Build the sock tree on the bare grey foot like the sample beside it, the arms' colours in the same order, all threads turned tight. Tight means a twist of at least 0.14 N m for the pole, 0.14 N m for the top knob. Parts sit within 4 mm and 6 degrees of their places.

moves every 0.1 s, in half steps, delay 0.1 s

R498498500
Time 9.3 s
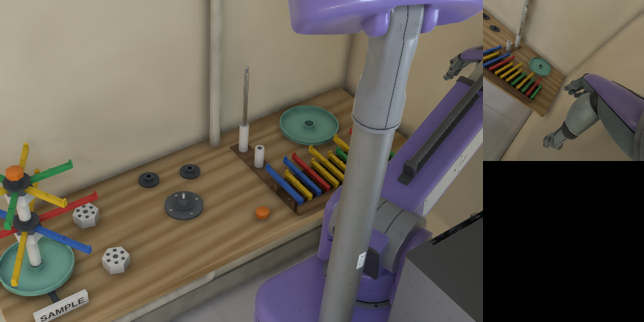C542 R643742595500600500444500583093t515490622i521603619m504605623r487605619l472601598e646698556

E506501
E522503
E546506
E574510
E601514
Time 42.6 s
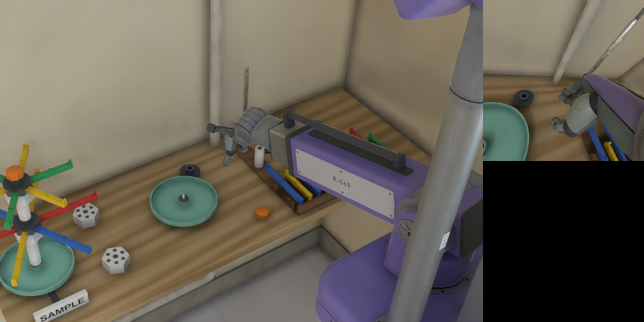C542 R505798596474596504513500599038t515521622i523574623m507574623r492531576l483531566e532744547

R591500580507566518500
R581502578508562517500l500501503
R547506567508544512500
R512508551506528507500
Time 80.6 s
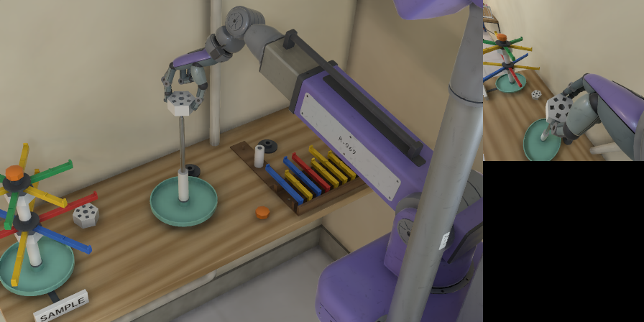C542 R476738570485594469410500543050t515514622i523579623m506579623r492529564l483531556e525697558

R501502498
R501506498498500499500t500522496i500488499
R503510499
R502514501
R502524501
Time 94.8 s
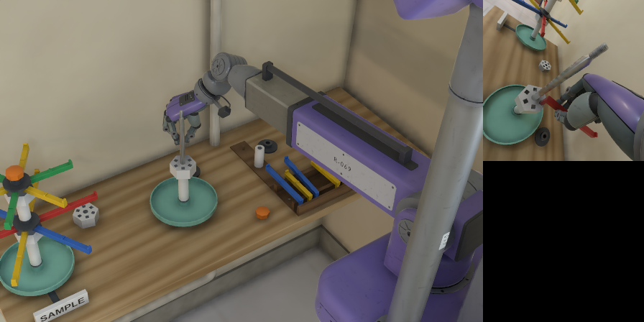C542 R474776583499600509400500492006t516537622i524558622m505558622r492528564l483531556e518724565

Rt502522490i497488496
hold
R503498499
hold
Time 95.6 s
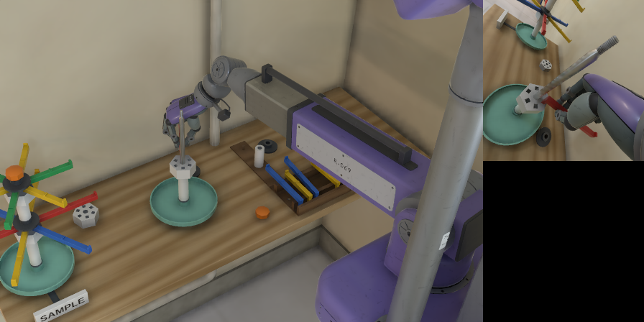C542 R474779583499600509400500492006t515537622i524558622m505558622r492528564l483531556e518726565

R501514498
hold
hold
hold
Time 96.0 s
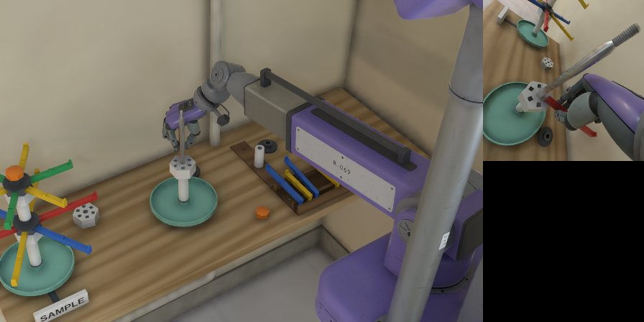C542 R474782582500600510400501492006t515537622i524558622m505558622r492528564l483531556e518728564

R502500501497500501500t501511496i499494498m500495498r500500499
Rt499500500i500499500m500501500r500500501
R502498501498500499500t500499500i500501500r499500500
Rr500500499
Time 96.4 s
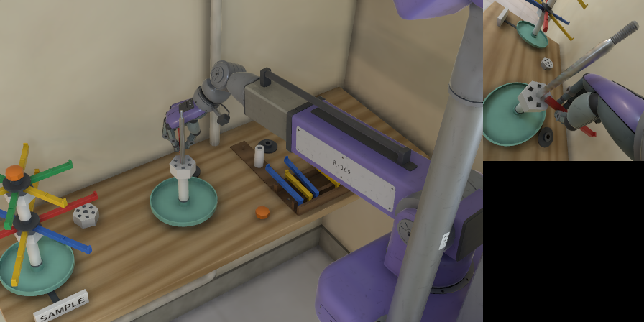C542 R474782583500600509400500492009t515535622i524559622m505560622r492528565l483531557e518729565

R503498499t500500499i500501500m500501500r500500499
Rt500500499i500501500
R503494499502500501500t500498499i500505500m500502499
R504486500t500498500i500502500m500502500
R519468502r500500501l500500501
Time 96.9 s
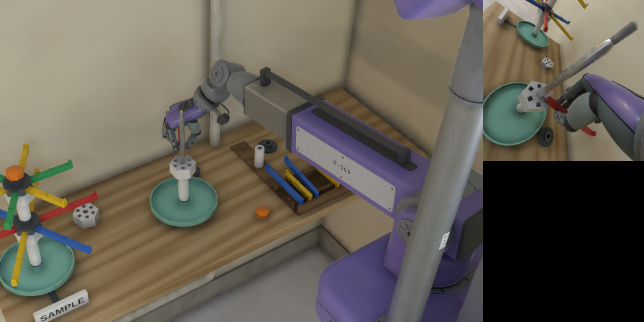C542 R474781583500600509400501492012t515534622i524561623m505561622r492528565l483531557e518728565

R540458505498498499500t500498500i500501500r500501505l500499505
R577472510496494498500t500499500i500500501m501501500r500501505l500500509
R612498515496488498500l500499508
R628518518496484498500r499500503l499501507
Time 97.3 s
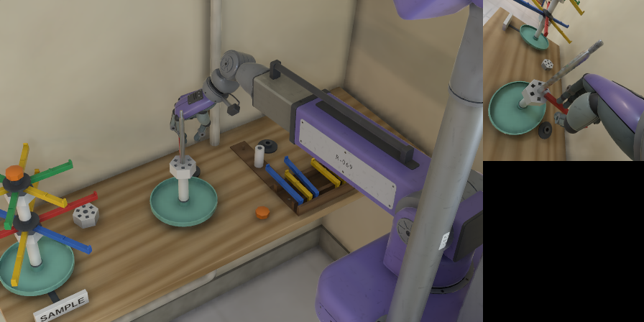C542 R482775584500600508401501490016t515532622i524563623m505563622r492529569l483531561e525723566

R631528517495482498500r499501503l500501505
R631534517495480498500i500501500r499501503l500502505
R630534519496478498500r500501503l501501502
R628536518496478498500r500501503l501501502
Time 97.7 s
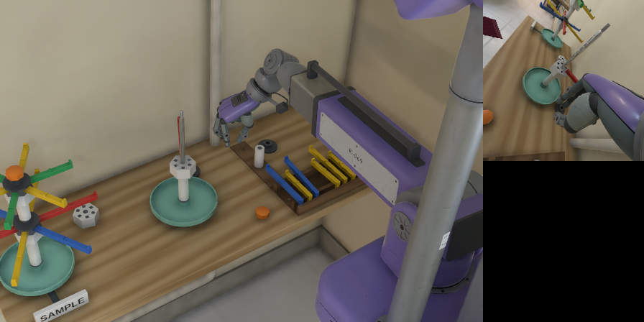C542 R509781587500600505403501477016t515532622i524563623m506563622r492530574l482531568e546728572

R628538518497478497500r500501503l500501502
R629538516497478497500
R631538517497478497500
R631538517497480497500
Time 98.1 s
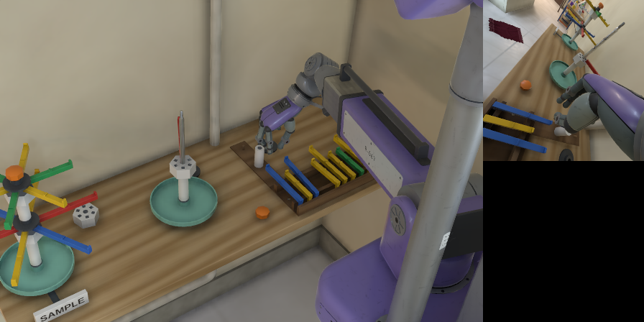C542 R535788591499600503407501462017t515531622i524564623m506563622r492531578l481532570e567734579

R629538516495480498500l501500501
R626538517496480498500
R618538516498482499500
R588544509498488499500
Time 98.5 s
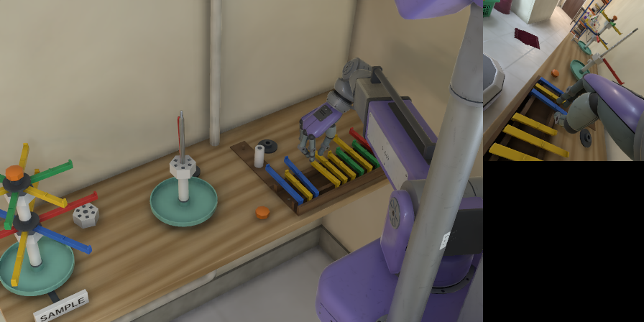C542 R562796594499600501414500449017t515531622i524564623m506563622r492532578l482532571e587741586

R552546506499492497500
R525532503
hold
hold
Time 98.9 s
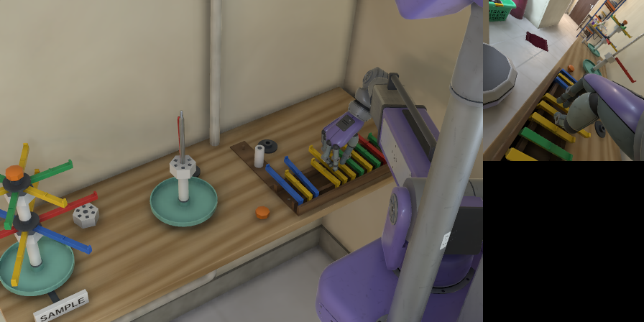C542 R575805595499600500417499444017t515531622i524564623m506563622r492532579l482532571e596748590

hold
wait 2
R498500499
hold
hold
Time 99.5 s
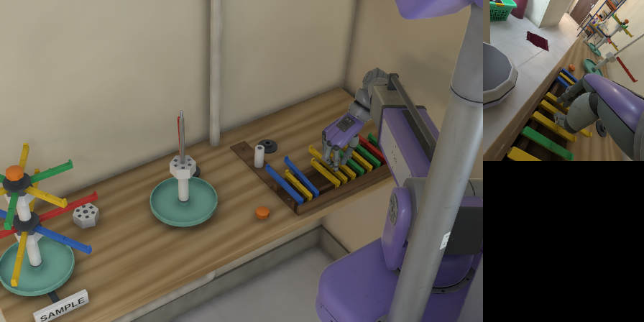C542 R575805595500600500417500444017t515531622i524564623m506563622r492532579l482532571e596748590

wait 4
R499506497t500502501i500498500m500498501
R499514497t501505499i499496499m500499500r500499499l500500499
R500518500t500501500i500498499m500500501r500500499l500501500
R500518500t500501500m500499500
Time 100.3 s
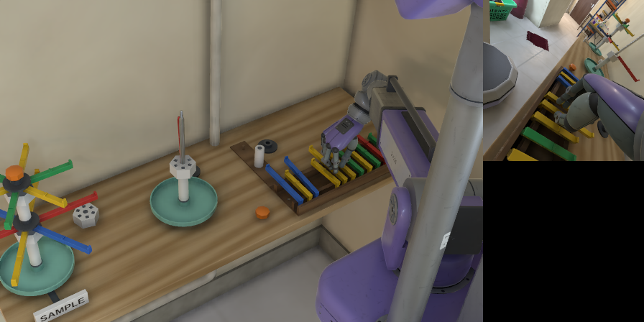C542 R574807595500600500417500444012t515534622i523561622m506562623r492531578l482532570e596750589

R500514500i500501500l500500501
R502510501
R502508501498500499500i500499500
R500508500i500500501
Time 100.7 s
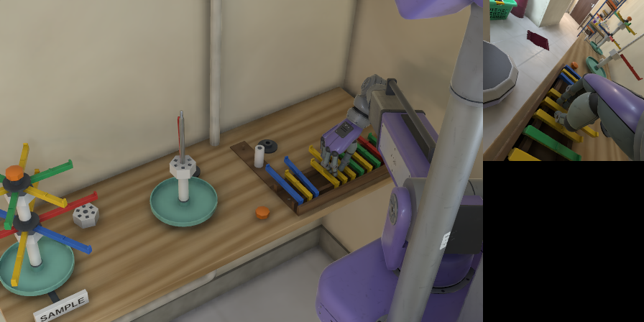C542 R575810595500600500417500444012t515534622i524561622m506561623r492532578l481532571e596752590

R500504500498500499500t500499500
hold
hold
hold
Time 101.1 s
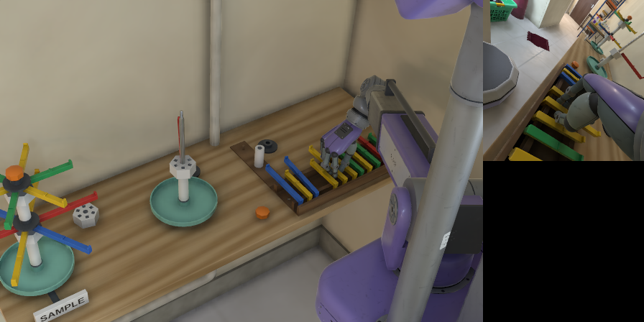C542 R575811595500600499417500444013t515533622i524562623m506561623r492532578l481532571e596754591

R501500498502500501500t500504500i500497499m500497500
Rt500505500i500495499m500495500
R501498498t500505500i500497499m500495500
Rt500504498i500502500m500498499
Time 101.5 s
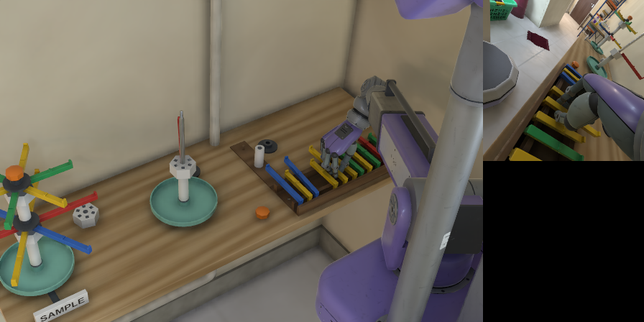C542 R575811595500600500417500444009t515535623i524559622m506559623r492532578l481532571e596754590

Rt501513495i499499500m500495497r500499497l501500498
Rt502520491i498493498m499491495r500499496l502499496
R500494500t502521490i498490497m499488494r500499496
R496466498502498501500t502521491i498488497m499487494r500499496l502500496
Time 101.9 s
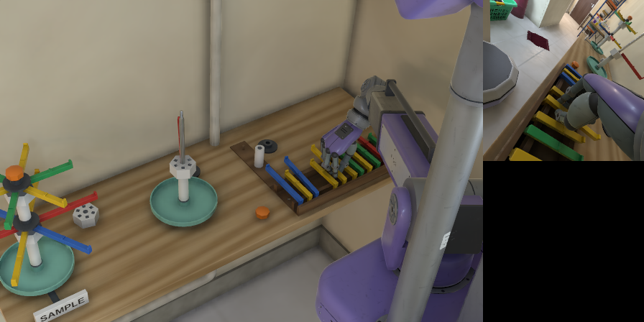C542 R575811595500600499417500444007t515538621i523560622m506559623r492531575l482532568e596753590

R487436494502496501500t502520491r500499496l502500496
R454424481503486499500r500499496
R417428470503476497500i499490497r500499496l501499496
R394436468503476499500
